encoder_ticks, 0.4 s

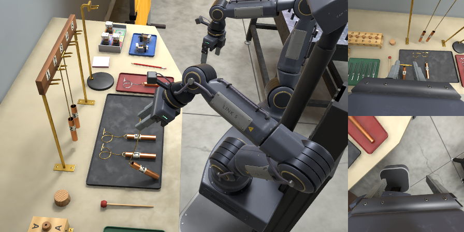R joints -24 8 -14 104 -19 73 16, 390 -212 154, 0 0 -100, 0 -100 0, 110. L joints -6 -34 3 115 -42 70 39, 298 362 298, 54 33 -77, 52 -85 0, 34. Torso joints 400. Camera -98 844 966, 36 -60 -72, -81 -58 8
1771,2144,1885,3231,1837,2874,2235,110,1977,1662,2083,3353,1568,2844,2487,34,400

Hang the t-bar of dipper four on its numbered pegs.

1771,2144,1885,3231,1837,2873,2235,110,1981,1628,2169,3314,1518,2855,2522,28,400
